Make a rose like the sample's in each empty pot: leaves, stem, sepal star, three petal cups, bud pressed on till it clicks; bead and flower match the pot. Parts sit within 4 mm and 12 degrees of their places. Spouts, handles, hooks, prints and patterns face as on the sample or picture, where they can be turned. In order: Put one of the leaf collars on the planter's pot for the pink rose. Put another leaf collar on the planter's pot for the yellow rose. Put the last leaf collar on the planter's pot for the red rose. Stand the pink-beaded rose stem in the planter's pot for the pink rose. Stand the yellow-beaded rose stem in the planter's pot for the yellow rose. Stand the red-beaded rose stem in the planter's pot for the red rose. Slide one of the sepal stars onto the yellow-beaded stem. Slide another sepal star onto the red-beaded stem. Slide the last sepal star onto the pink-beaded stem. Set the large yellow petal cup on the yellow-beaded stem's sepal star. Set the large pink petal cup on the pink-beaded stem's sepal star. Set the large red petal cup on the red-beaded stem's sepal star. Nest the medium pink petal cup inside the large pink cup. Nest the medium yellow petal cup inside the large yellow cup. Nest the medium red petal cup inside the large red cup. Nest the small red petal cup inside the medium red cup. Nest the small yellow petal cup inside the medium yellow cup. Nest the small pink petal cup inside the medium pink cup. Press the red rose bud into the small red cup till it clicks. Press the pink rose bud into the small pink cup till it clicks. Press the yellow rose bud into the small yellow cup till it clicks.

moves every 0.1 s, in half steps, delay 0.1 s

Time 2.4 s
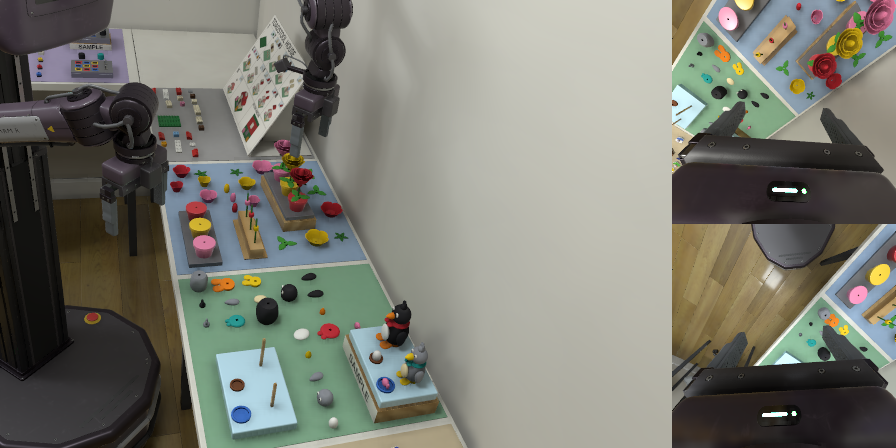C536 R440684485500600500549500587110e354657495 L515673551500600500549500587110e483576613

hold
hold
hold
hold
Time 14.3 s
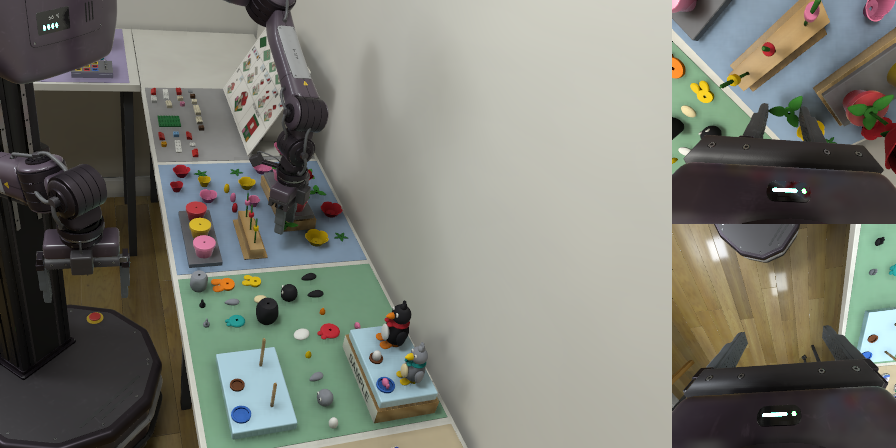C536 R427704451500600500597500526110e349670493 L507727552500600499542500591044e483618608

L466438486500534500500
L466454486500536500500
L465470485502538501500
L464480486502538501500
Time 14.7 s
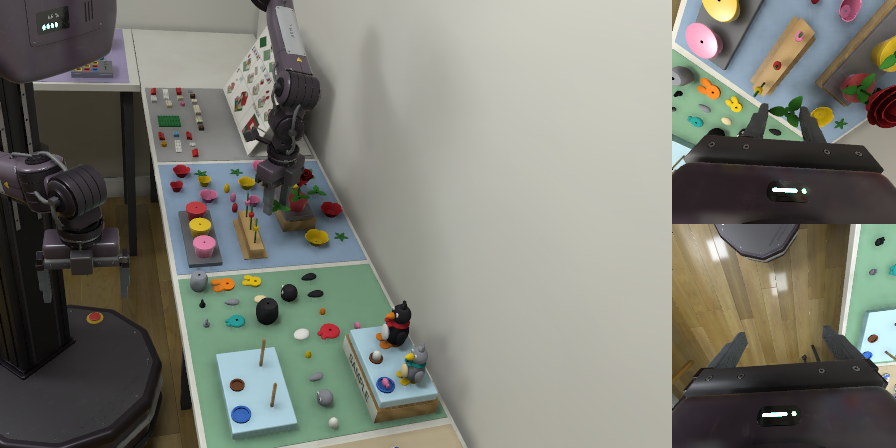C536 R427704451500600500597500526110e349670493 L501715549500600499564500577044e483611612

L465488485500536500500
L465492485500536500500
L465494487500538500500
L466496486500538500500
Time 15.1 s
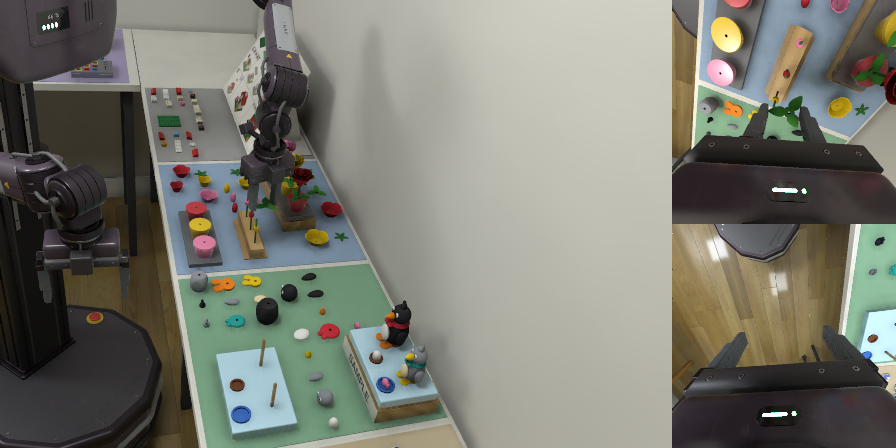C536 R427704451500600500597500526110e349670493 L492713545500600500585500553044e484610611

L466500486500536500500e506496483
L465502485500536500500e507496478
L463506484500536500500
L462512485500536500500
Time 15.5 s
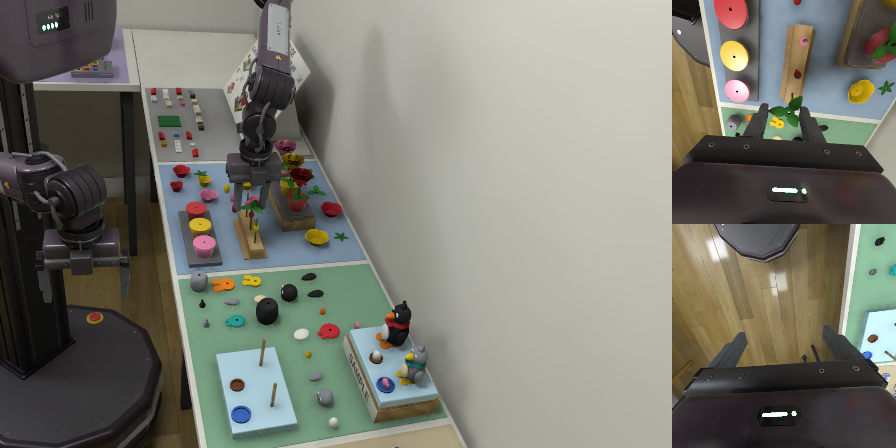C536 R427704451500600500597500526110e349670493 L485713542500600500596500527044e485610607

L464514486500538500500
L466512486500538500500
L468512487500536500500
L467514488500536500500
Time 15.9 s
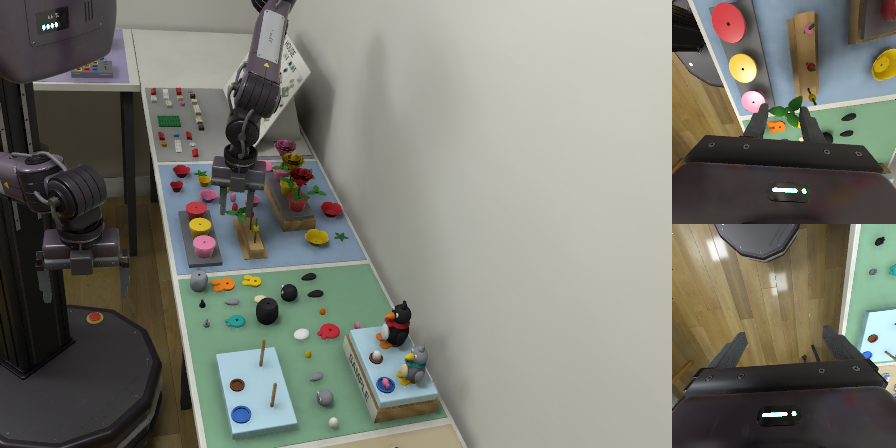C536 R427704451500600500597500526110e349670493 L479716539500600500600500502044e485611604

L467516488500538500500
L466516486500538500500
L464520486500536500500e503506469
L462524485500536500500
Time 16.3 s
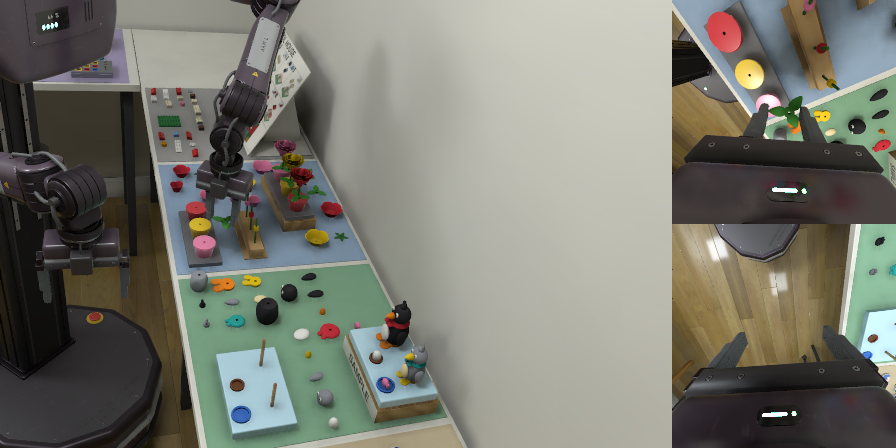C536 R427704451500600500597500526110e349670493 L472720536499600500597501474044e486613599

L460526484500538500500
L462526485500536500500
L468524487498536499500
L474520488498534499500
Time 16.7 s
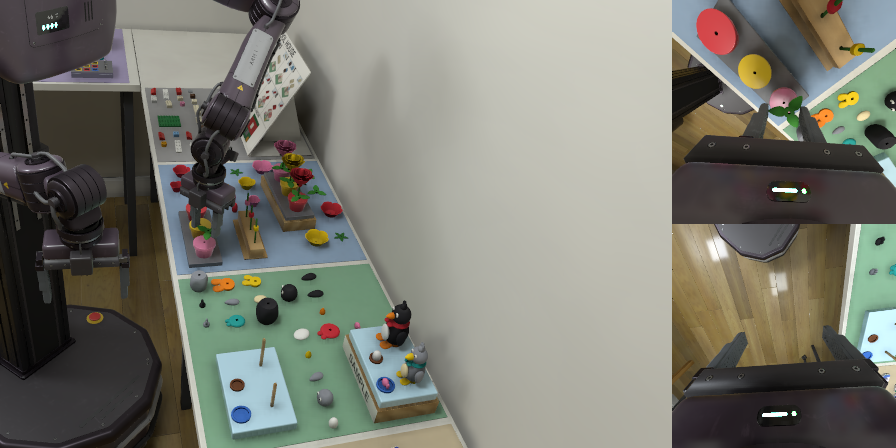C536 R427704451500600500597500526110e349670493 L464726533500600501585501448044e486616592

L478514493500526500500
L484508495500518500500
L492506497
L496502500
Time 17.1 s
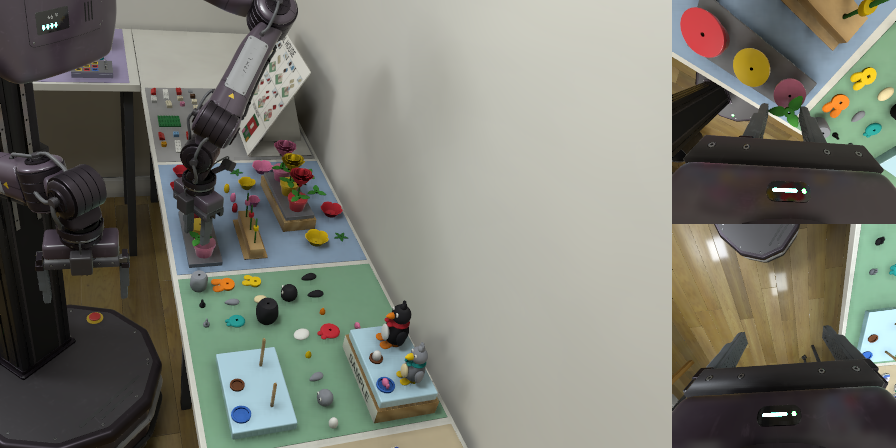C536 R427704451500600500597500526110e349670493 L460729531500600500575500433044e485618587

hold
hold
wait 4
L508502510
L514506519
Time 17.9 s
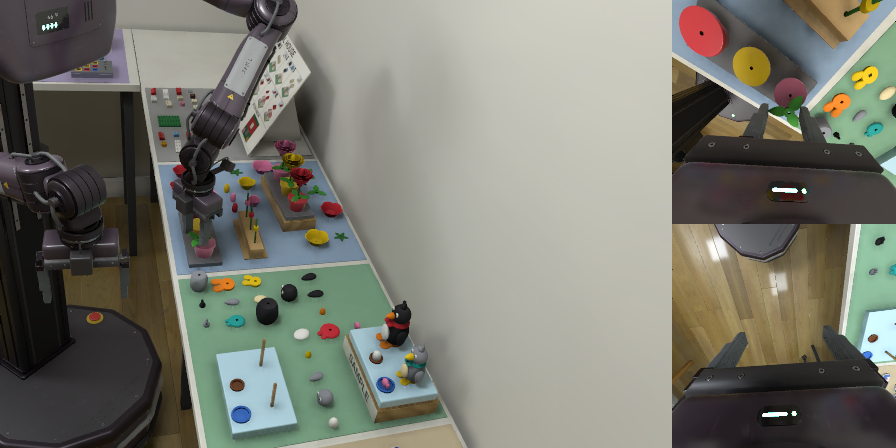C536 R427704451500600500597500526110e349670493 L460729531500600500575500434044e485618587

L514508519e502494511
L510508514
L506508506
L498508503
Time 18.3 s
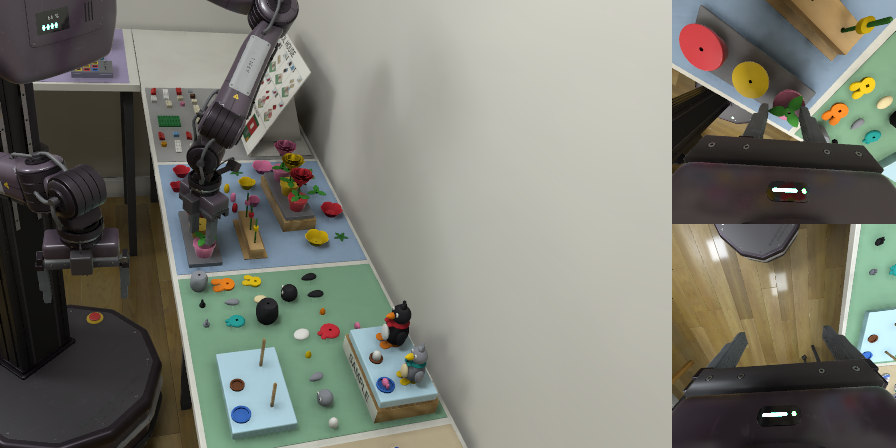C536 R427704451500600500597500526110e349670493 L463731534500600500575500434044e486618590

L496508500
L497506501500500500509
L497504501
hold
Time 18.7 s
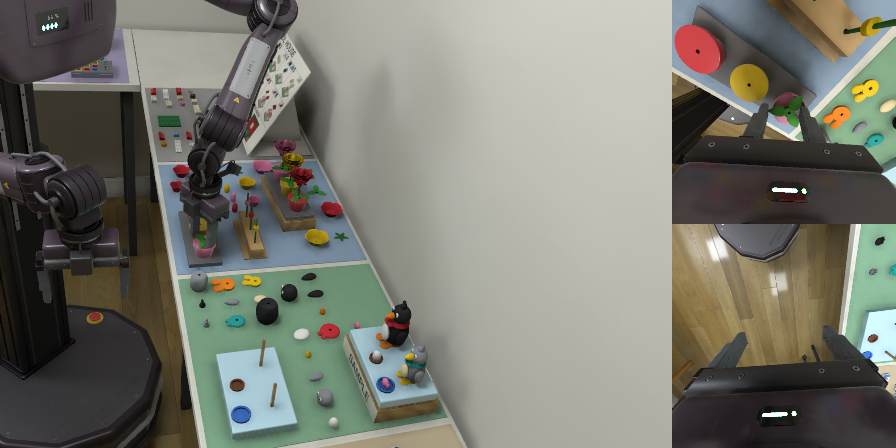C536 R427704451500600500597500526110e350670493 L463733534500600500575500434044e485619590

hold
L501500498
hold
hold
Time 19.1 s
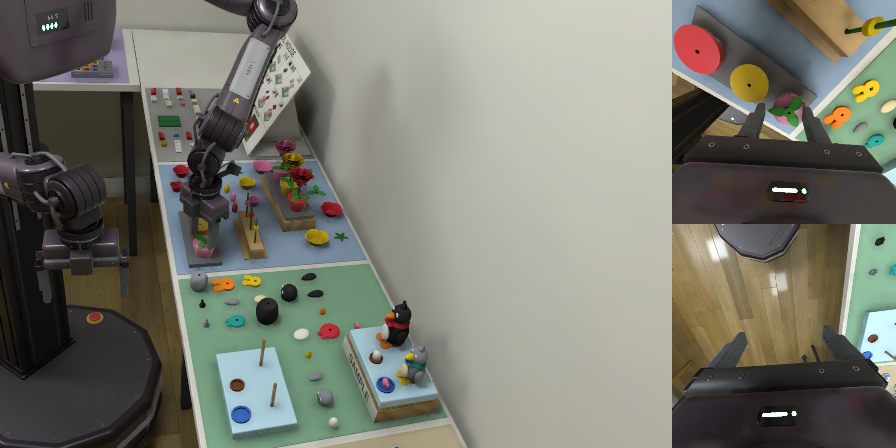C536 R427704451500600500597500526110e350670493 L463733534500600500575500434053e485619590

hold
hold
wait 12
L500478504
L504454509500498500500
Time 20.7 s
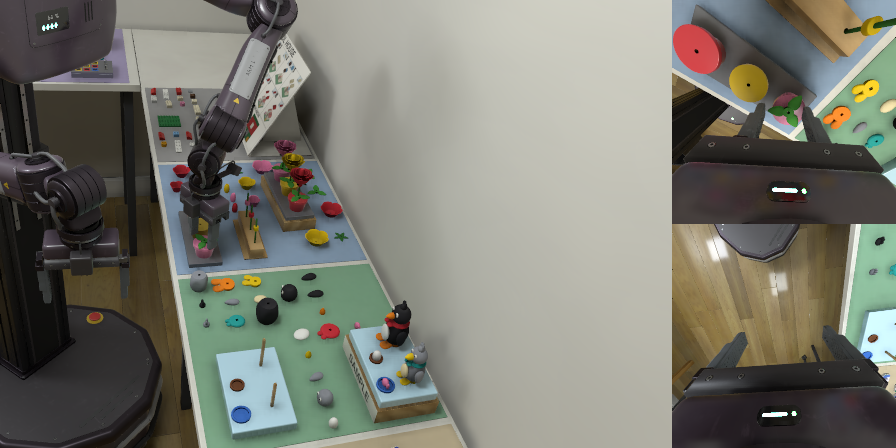C536 R427704451500600500597500526110e350670493 L463733534500600501575501434053e485619590

L517436522500488500500
L529428540500480500500
L540428552500474500500e500450574
L547434561500470500500e491454577
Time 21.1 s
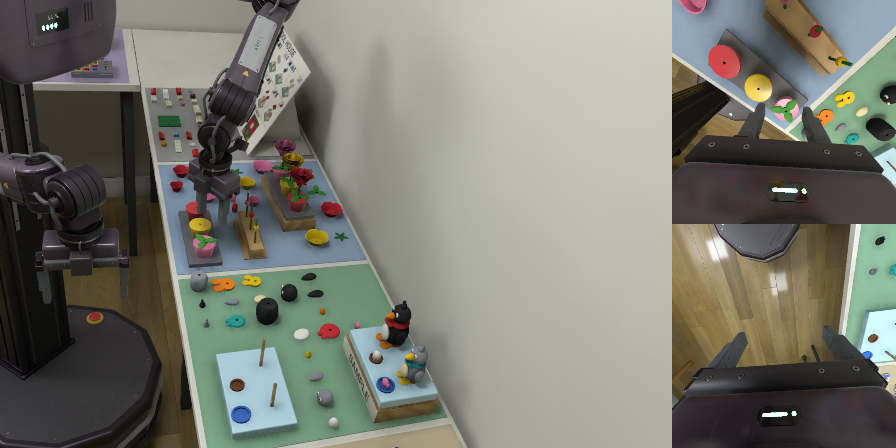C536 R427704451500600500597500526110e350670493 L470717542500600500583500444053e486609603

L550440567500468500500e481460585
L553446569500466500500e475462584
L555454573500464500500
L555460573502464501500
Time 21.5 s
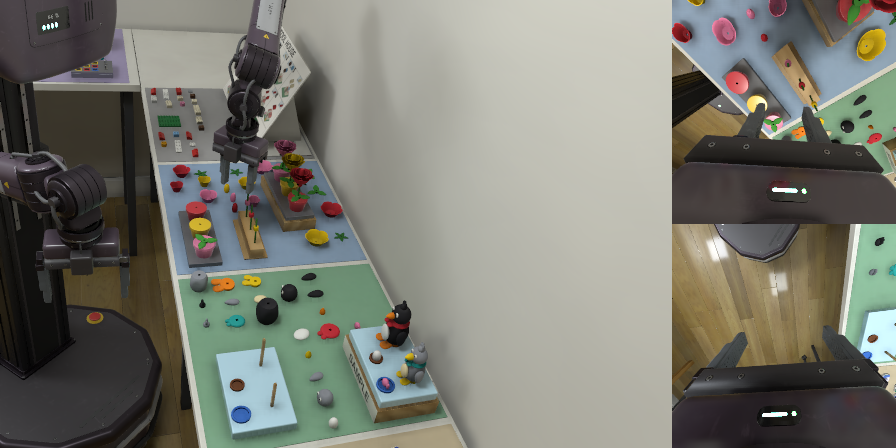C536 R427704451500600500597500526110e350670493 L481705557500600500595500467053e480600623

L556466572502464501500
L556472572500464500500
L555478571501464498500
L553482569501464498500
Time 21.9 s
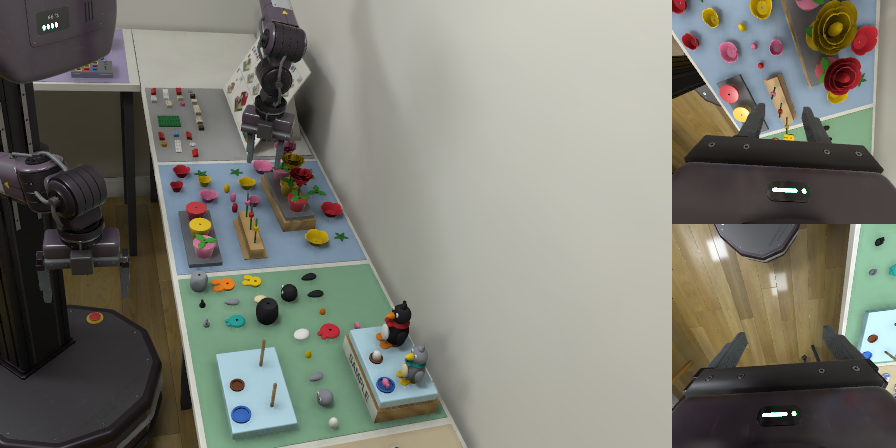C536 R427704451500600500597500526110e350670493 L493699572499600499600501491053e474598634

L554484568500464500500
L556486572500464500500
L557490574500464500500
L557498574501464498500
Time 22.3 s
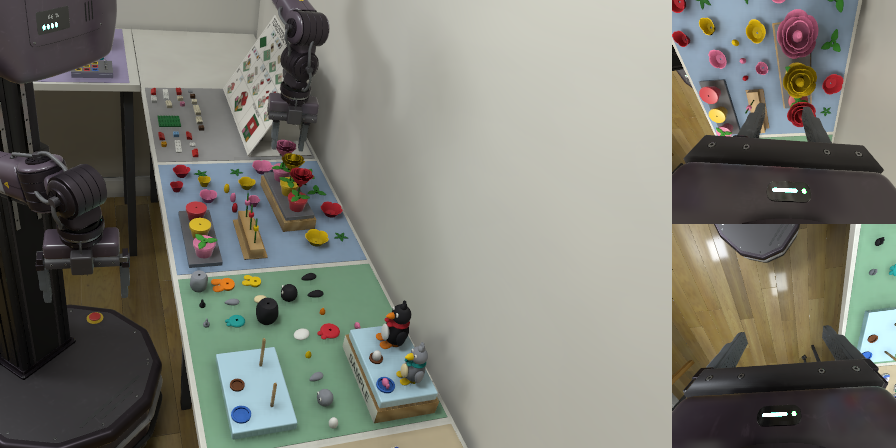C536 R427704451500600500597500526110e350670493 L505696587499600499598501519053e467598642

L555516573503464499500
L555534571500464500500
L550552563500468500500e521504482
L543566556501470498500
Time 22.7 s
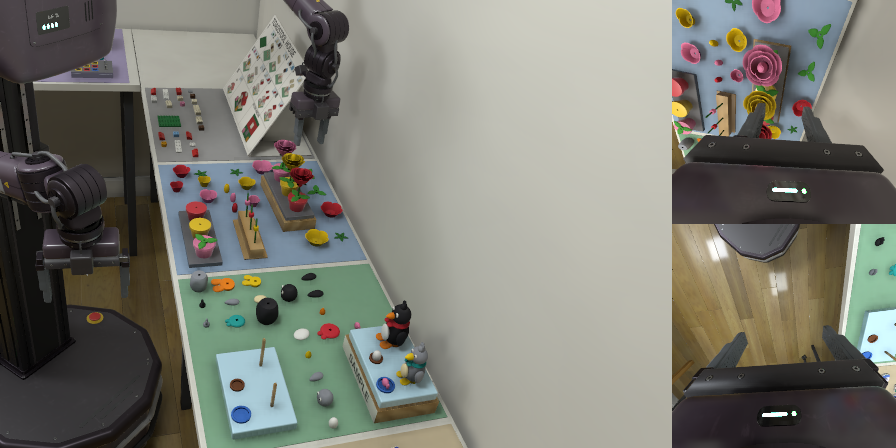C536 R427704451500600500597500526110e350670493 L519704605499600499588502547053e466598642

L536576544501476498500
L522582536501482498500
L514572523501488498500
L509558513
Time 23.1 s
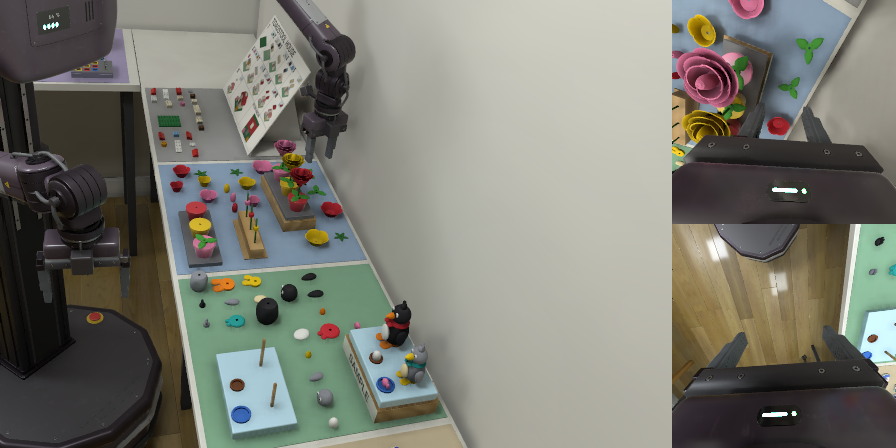C536 R427704451500600500597500526110e350670493 L525719613499600500581501559053e471602637

L502542504
L497528501
L497514501
L498504499500498500500
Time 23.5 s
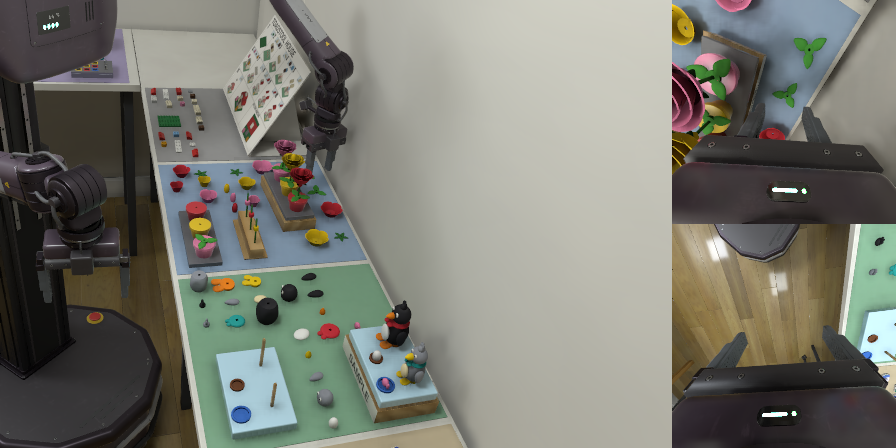C536 R427704451500600500597500526110e350670493 L526728614499600500580501560053e474607632

hold
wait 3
L496496500
hold
hold
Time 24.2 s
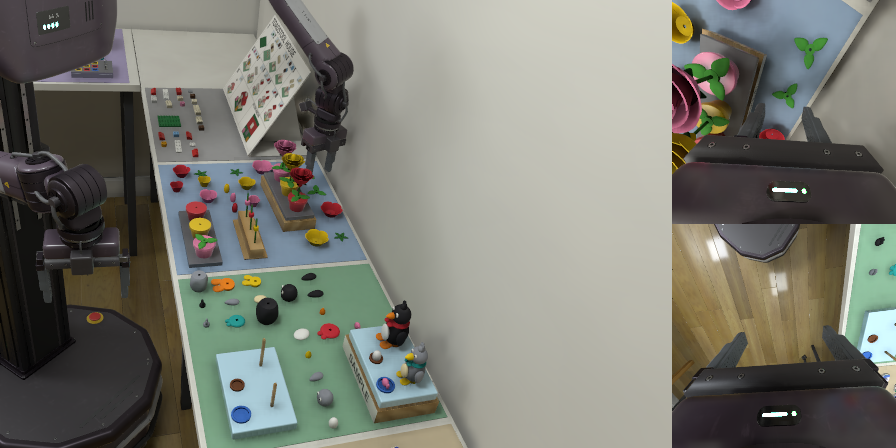C536 R427704451500600500597500526110e350670493 L526728614499600500579501561053e474607632

hold
hold
hold
L497496498
hold
hold
L497498501
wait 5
L498512499
L497528498
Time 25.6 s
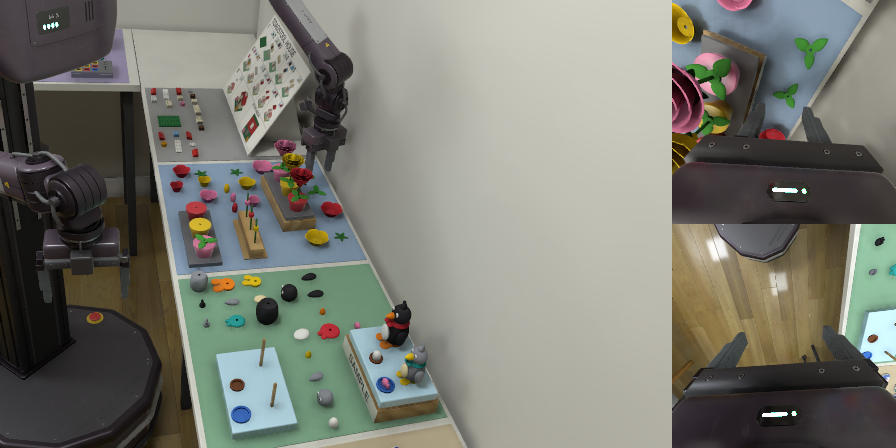C536 R427704451500600500597500526110e350670493 L526728614499600500579501561053e474607632

L496542500500502500500
L498546499
L497546498501502498500
L497542498
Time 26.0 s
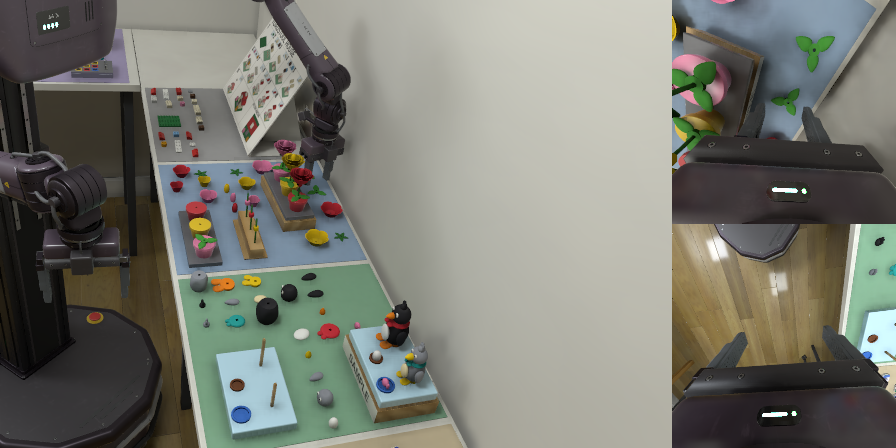C536 R427704451500600500597500526110e350670493 L526737614499600500580501560053e476612628

L497530501e510520473
L498518499498500499500
L498506499
hold
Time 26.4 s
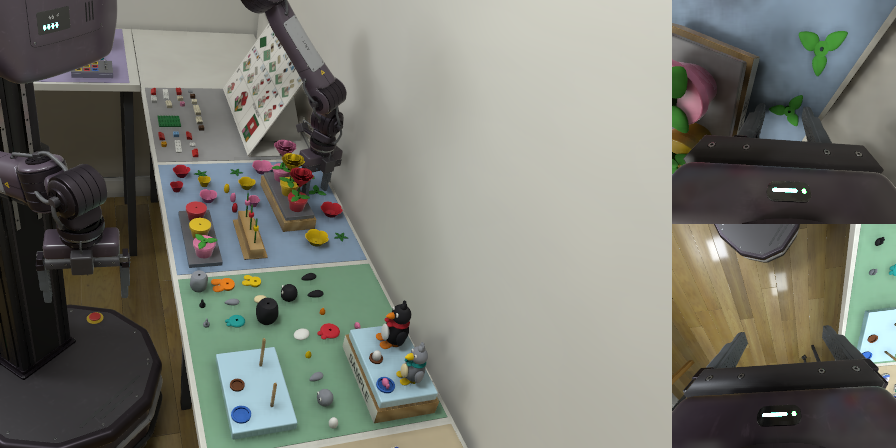C536 R427704451500600500597500526110e350670493 L526744614499600500580501560053e477617623

hold
L497498501500500500497
hold
hold
hold
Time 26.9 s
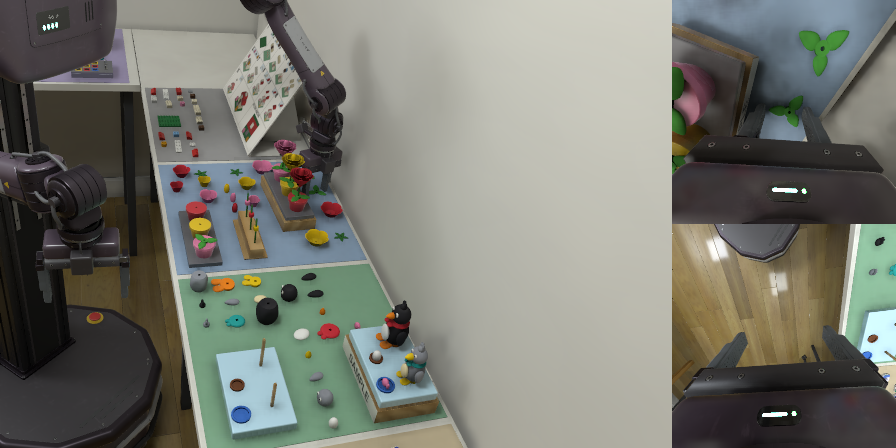C536 R427704451500600500597500526110e350670493 L526744614500600499580501560050e477617623

L496498500500500500497
hold
L497498498500500500497
hold
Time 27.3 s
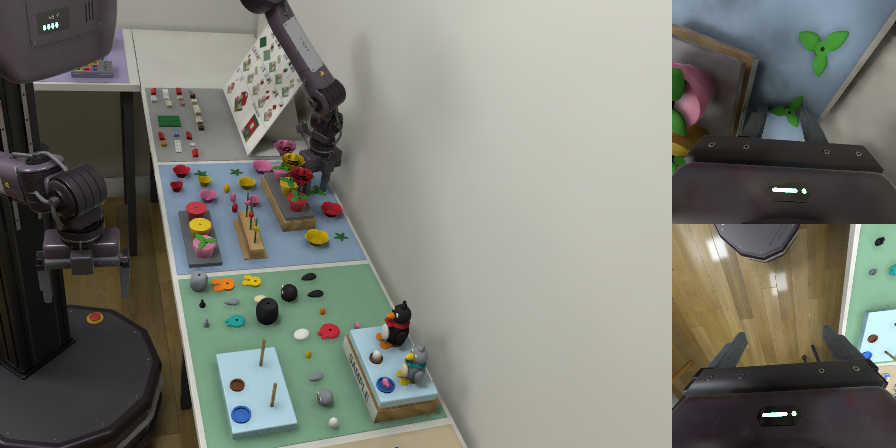C536 R427704451500600500597500526110e350670493 L526744614500600500580501560045e477617623

L498498499500500500497
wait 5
L498500499
hold
hold
L498478499
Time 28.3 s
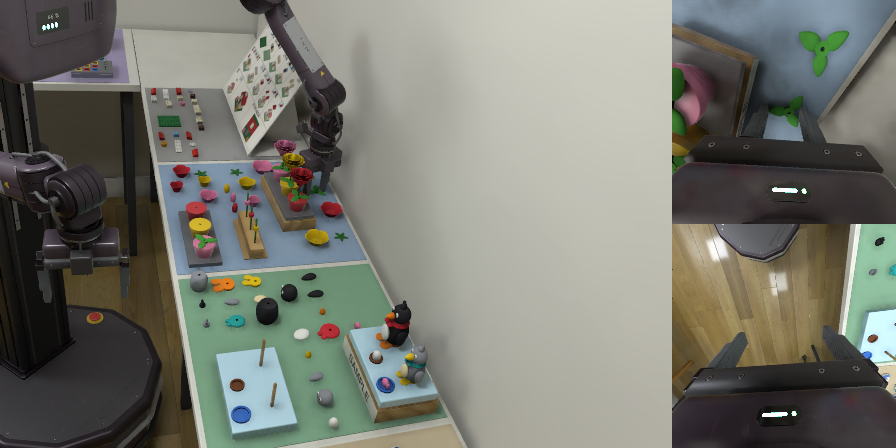C536 R427704451500600500597500526110e350670493 L526744614500600500580501560044e477617623

L498454499
L498428499
L496410500
L492402497
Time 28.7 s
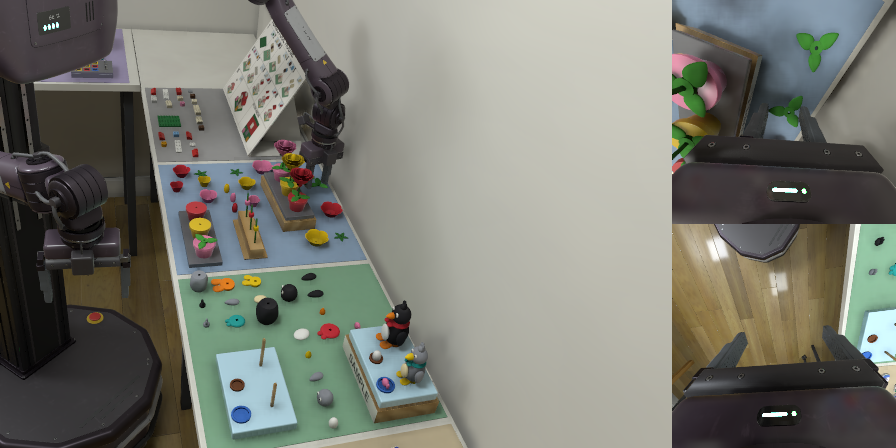C536 R427704451500600500597500526110e350670493 L526736614500600499580501560044e476611628

L489402491
L483406482
L474412474
L461424461
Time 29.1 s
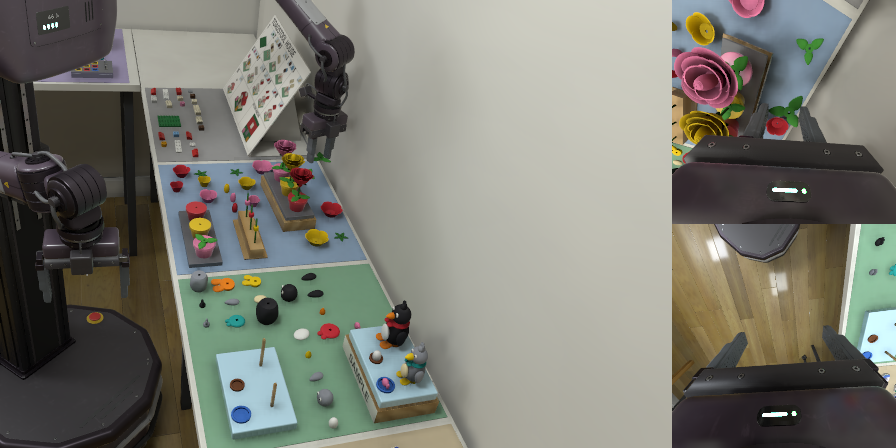C536 R427704451500600500597500526110e350670493 L524715612500600499580500560044e469602639

L451438450
L442456442
L435472435
L432488428
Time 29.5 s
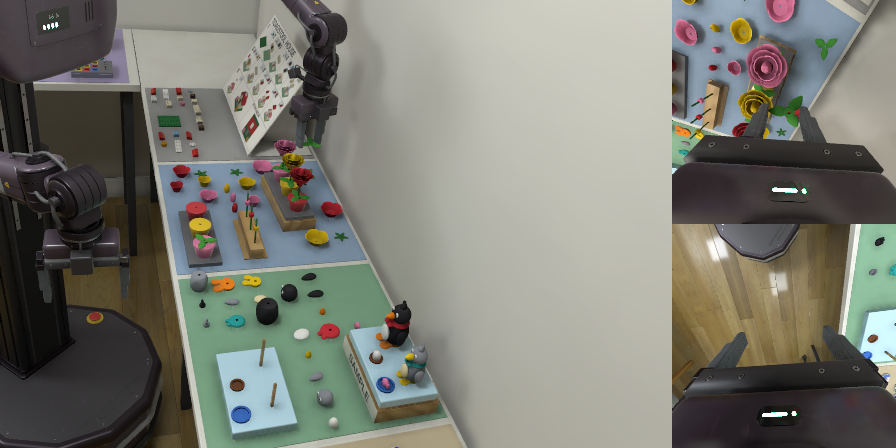C536 R427704451500600500597500526110e350670493 L515701602500600500580500560044e464598644

L430500427500498500500e519496486
L431512430
L433520431
L433526434
